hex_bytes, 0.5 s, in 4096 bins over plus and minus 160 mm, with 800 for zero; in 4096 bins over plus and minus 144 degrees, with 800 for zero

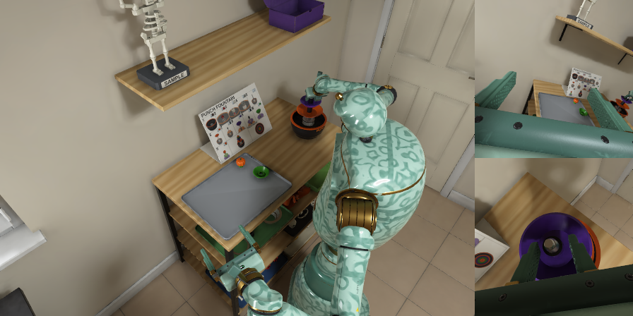R 364 1051 1537, -10 80 60, 99 1 15, 44. L -73 790 486, -49 7 87, 86 -16 49, 110. Base. Camera 1289, -3 70 72, 100 4 0

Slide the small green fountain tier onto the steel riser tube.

8857C05F98027FD7F9992800800800800800800000800800800
